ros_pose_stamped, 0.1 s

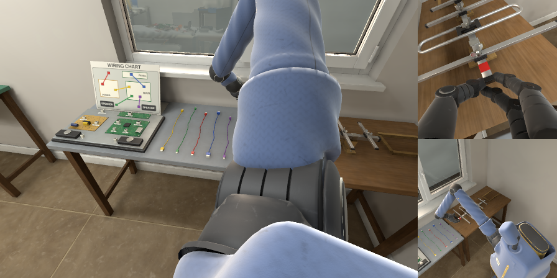R 207 -905 70, -62 -11 -77, 10 97 -21, 0, tips 0 -13 175, 15 20 179, -15 -4 172. Base. Head -63 40. Camera 92 -86 653, 35 -68 -65, -89 -45 0
pose: {position: {x: 0.2070, y: -0.9053, z: 0.0699}, orientation: {x: -0.084, y: -0.938, z: 0.085, w: 0.325}}
gripper: {position: 0.0000}
thumb: {thumb_x: 0.0000, thumb_y: -0.0133, thumb_z: 0.1752}
index: {index_x: 0.0152, index_y: 0.0201, index_z: 0.1786}
middle: {middle_x: -0.0152, middle_y: -0.0039, middle_z: 0.1721}
base: {forward: 0.0000, left: 0.0000, turn_left: 0.000}
head: {pan: -1.099, tilt: 0.694}

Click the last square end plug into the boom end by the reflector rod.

pose: {position: {x: 0.2074, y: -0.9035, z: 0.0693}, orientation: {x: -0.085, y: -0.938, z: 0.085, w: 0.325}}
thumb: {thumb_x: 0.0000, thumb_y: -0.0073, thumb_z: 0.1722}
index: {index_x: 0.0152, index_y: 0.0130, index_z: 0.1766}
middle: {middle_x: -0.0152, middle_y: -0.0059, middle_z: 0.1711}
base: {forward: 0.0001, left: 0.0000, turn_left: 0.000}
